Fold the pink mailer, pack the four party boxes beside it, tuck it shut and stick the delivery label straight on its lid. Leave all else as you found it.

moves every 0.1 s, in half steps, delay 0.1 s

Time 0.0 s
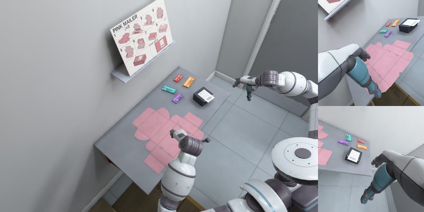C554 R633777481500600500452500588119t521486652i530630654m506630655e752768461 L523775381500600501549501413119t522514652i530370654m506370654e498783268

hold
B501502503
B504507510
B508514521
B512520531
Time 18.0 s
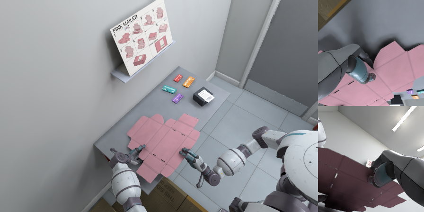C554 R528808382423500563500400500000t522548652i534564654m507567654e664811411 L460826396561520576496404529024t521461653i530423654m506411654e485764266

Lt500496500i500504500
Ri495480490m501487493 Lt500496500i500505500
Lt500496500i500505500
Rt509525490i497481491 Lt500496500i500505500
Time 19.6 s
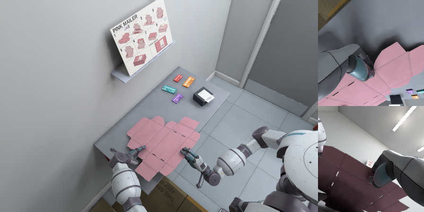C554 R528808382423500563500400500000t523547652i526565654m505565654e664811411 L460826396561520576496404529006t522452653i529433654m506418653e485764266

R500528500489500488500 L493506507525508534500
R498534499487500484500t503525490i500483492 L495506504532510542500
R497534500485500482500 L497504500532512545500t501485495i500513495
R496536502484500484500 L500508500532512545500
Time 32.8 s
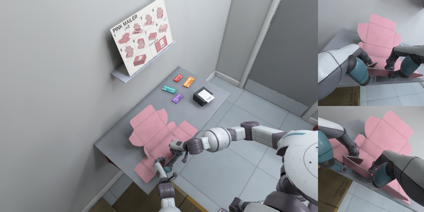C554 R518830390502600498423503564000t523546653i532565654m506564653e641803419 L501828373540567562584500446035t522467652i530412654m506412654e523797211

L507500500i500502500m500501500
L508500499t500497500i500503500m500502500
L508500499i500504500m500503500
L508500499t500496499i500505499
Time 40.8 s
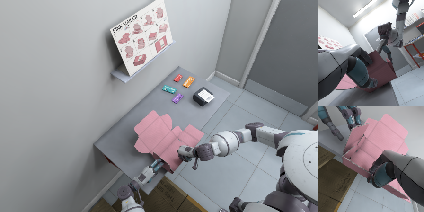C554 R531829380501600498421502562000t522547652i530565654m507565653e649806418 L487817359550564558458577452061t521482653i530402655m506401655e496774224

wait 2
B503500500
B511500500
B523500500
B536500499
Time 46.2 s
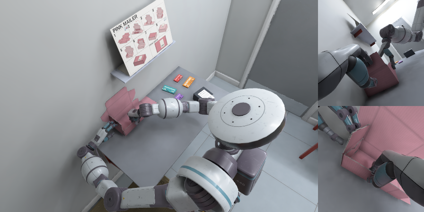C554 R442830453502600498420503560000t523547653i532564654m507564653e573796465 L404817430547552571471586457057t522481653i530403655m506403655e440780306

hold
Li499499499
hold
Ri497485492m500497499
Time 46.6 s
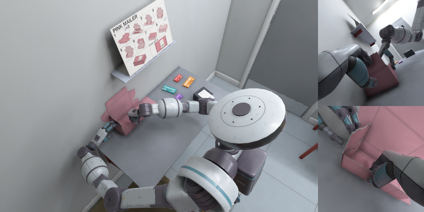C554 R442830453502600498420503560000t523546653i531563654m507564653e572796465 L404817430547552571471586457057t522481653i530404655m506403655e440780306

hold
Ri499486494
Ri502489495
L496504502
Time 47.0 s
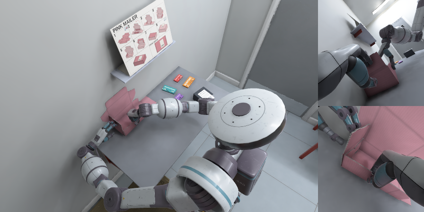C554 R441830453502600498420503560000t521546653i527563653m507564653e572796465 L404817430547552571471586457057t522481653i529403654m506403655e440780306

Ri499486493 L496506502
hold
hold
Ri501488495 Li501500501
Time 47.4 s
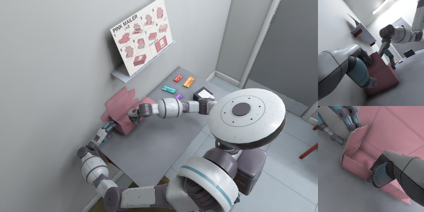C554 R442830453502600498420503560000t522546653i528563653m507564653e572796465 L404817430547552571471586457058t522481653i529403654m506403655e440780307

hold
R497498505
R503498500i499486494
R504500498
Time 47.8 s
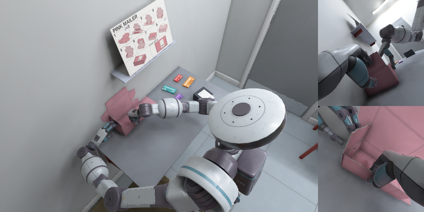C554 R442830453502600498420503560000t522546653i530564654m507564654e572796465 L404817430547552571471586457057t522481653i530403655m506403655e440780307

R503500500
Rm500495497
Li499500499
hold
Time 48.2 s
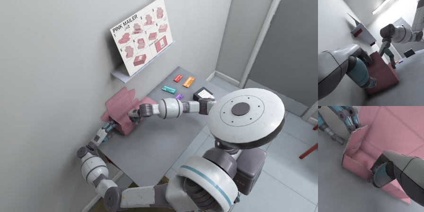C554 R442830453501600498420502560000t521548652i528565654m506565654e573797465 L404817430547552571471586457057t522481653i530403655m506403655e440780307

L499500502i499500499
hold
L501500506501500498500t500502500i500498500m500498500
L506504526506500495500i500497501m500497500
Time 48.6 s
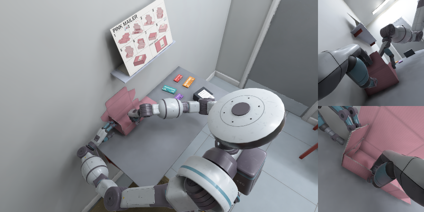C554 R442830453501600498420502560000t521548652i528565654m506565653e573797465 L404817430547552571471586457057t522481653i529404654m506403655e440780307

L512510545508500496500m500498500
L522512552494500505500i501497501
L524508546474498516500t500499500i501499500m500501500
L522506535461498524500
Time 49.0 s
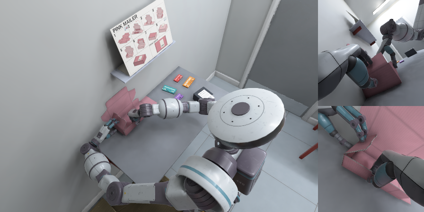C554 R442830453501600498420503560000t521548652i528565654m506565653e573797465 L407820439547553570470585456061t521483653i530401655m506401655e441782313

L517510524455500529500t500498500i500502500m500502500
L512514518454500531500i499501500m500501500
L508514513456500528500t500494500i499504500m500502500
L504514508461500524500
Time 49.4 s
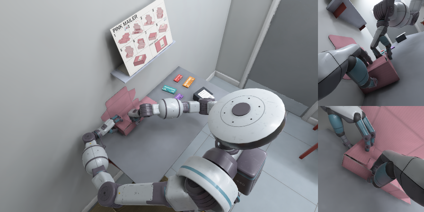C554 R443830453501600498420502560000t521548652i528565654m506565653e573797465 L410823443532581549455558432058t522481653i530402655m506402654e434771309

L502510504468500521500
L502510504472500519500
L500510503474500516500
L500510503477500516500
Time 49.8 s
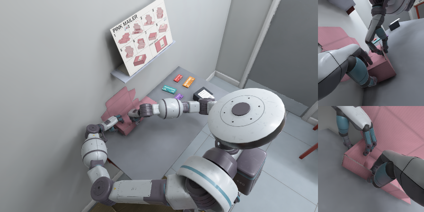C554 R442830453501600498420502560000t521548652i528565654m506565653e573797465 L410826443519594528448534421052t522476653i529405655m506403654e429759311

L500512500481500513500
L498510499483500510500t500496500i500504500m500504500
L498510496484500509500
L498510496488500506500i500504499
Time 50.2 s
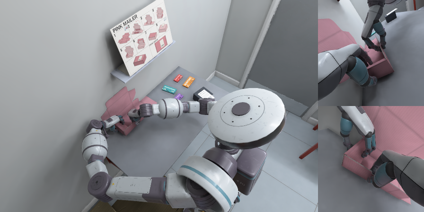C554 R442830453501600498420502560000t521548652i528565654m506565653e573797465 L409828442510598515446518418048t522474653i529406655m506405654e426753314

L496510495492500504500t500497499i500504499m500504499
L495508494495500504500t500497499m500504499
L495506494499500502500i500503500m500504500
L494506491505500496500
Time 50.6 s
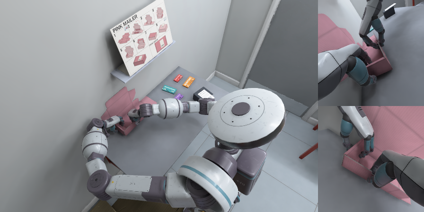C554 R442830453501600498420502560000t521548652i528565654m506565653e573797465 L409830441507599510446512417042t522471652i529409654m506408654e426750316

L494506488509500494500t500499500
L495504489t500498500i500503499m500503499
Lt500497500i500504500m500504499
Lt500496500i500504500
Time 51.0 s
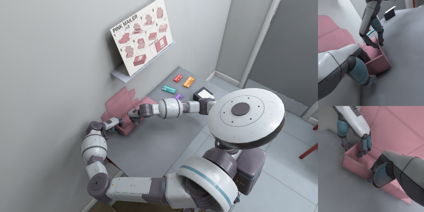C554 R442830452501600498420502560000t521548652i528565654m506565653e573797465 L408831440509599514446517418038t522469652i529411654m506409654e426753313

Lt500495499i500505499m500505499
Lt500495499i500506499m500505499
Lt500495499i500506499m500505499
Lt500495499i500506499m500505499
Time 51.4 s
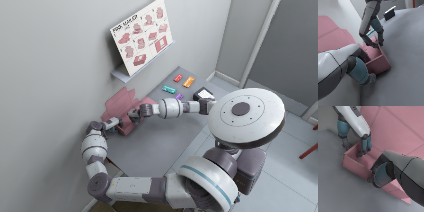C554 R442830452501600498420502560000t521548652i528565654m506565653e573797465 L408831440509599514446517418030t522463651i529414654m506412654e426753313

Lt500495499i500506499m500505499
Lt500495499i500507499m500505499
Lt500495499i500508499m500506499
Lt500495499i500508498
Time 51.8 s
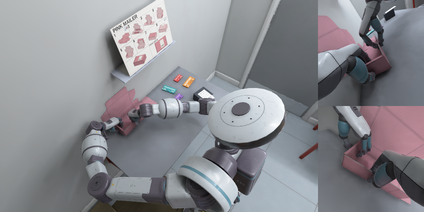C554 R442830452501600498420502560000t521548652i528565654m506565653e573797465 L408831440509599514446517418022t522458650i529417654m506414654e426753313

L497500498504500498500t500494499i500509498m500507499
L495500497516500491500t501492499i500510498
L493498493527500482500t501491498m501507499
L492498490532500479500t501489497i500511498m501508498
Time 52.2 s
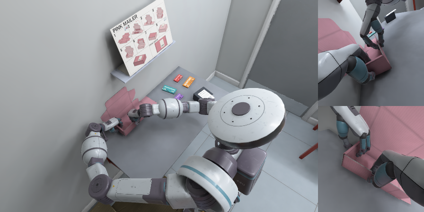C554 R442830452501600498420502560000t521548652i528565654m506565653e573797465 L408831440514597521447525419019t522457651i529419654m505417654e427755312

L493498493530500482500t501487496i500512497m501509497
L495498497513500492500t501487496i500514496m500510497
L499496502495498504500t501486496
R502500504 L503494507477500516500t502485495i500515495m500510496
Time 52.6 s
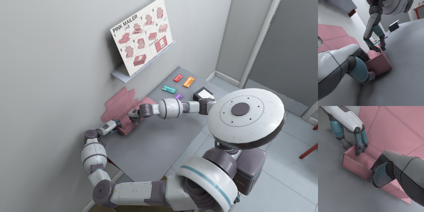C554 R442830452501600498420502560000t521548652i528565654m506565653e573797465 L408830439522591534449541424018t522456651i530419655m506417655e430764309

L506498509462500522500t502484494m500510496
Ri501485494m500494497 L505500511457500526500t502482494
L506504509456500528500t502480493i500514496
L504510508455500529500
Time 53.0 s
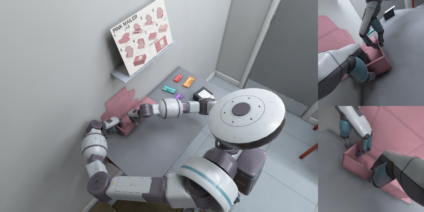C554 R442830452501600498420502560000t522548652i528565654m506565654e573797465 L408830440506599509445511417017t522458652i530422653m506420653e426751314

L503514507455500529500t503476491
L504518505453500528500
L502522504454500527500t503472489
L498522499465498522500t503472489i499509498
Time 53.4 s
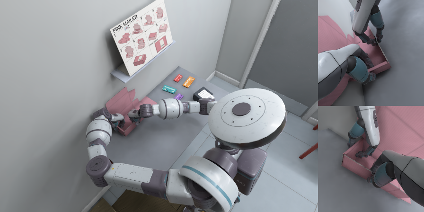C554 R443831452501600498420502560000t522548652i529566654m506565654e573797465 L409830442486597479446475420020t522463653i530425652m506419653e424738329

L495520494481498513500
L500508497506500495500t503478491i500507498m500506499
L496502492528500481500t503479492i500508498
L494500488540500474500
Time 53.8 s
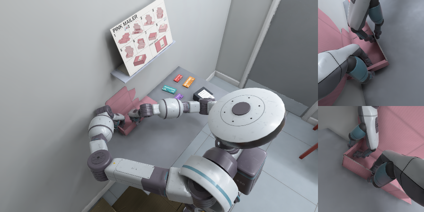C554 R443831453501600498420502560000t521548652i529565654m506565654e574797465 L408832441484596475447470420007t522453650i530428652m506424653e425735334

L495500489540500474500t503479492i499510497m501508497
L498502496525500486500i499512496m501510496
hold
L502502504501500498500
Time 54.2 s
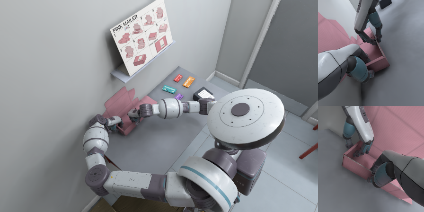C554 R442830452501600498420502560000t521548652i529566654m506565653e573797465 L408832439497600497445496417005t522450650i529426653m506424654e424744320

hold
hold
L500500497514500490500
L498498496530500482500
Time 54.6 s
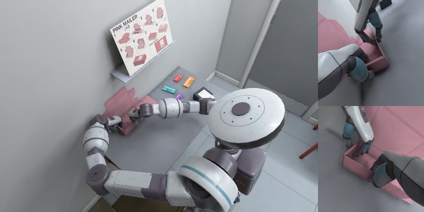C554 R443830453501600498420502560000t521548652i529565654m506565653e573797465 L408831440499600498444498417005t522451650i529427653m506424654e425745320

L496498492535498478500
L496496492535498478500t504481493i500513496m500511496
L496496495535498478500
L496498495535500478500
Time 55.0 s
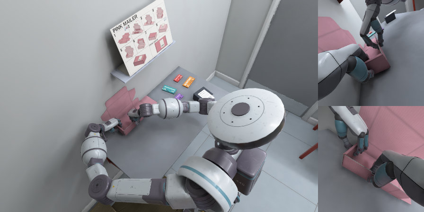C554 R442830453501600498420502560000t521548652i529565654m506565653e573797465 L407831439515596522447526420004t521449649i529426654m506424655e427755312

L495498497536500476500
L495498497534498480500t505483494i500515494m501513493
L497496500515498493500
L501492506491500506500
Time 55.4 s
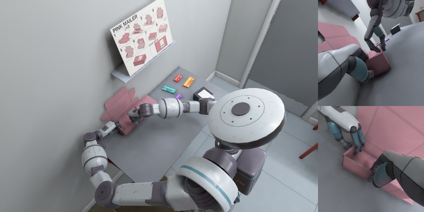C554 R442829452501600498420502560000t522548652i529565654m506565653e573797465 L408831439527587541452549427005t521450650i529426654m506424655e432767308

L505492511472500515500
L508498513462500522500
L509502511457500526500
L508502510456500528500t505480492i500512496m500511495
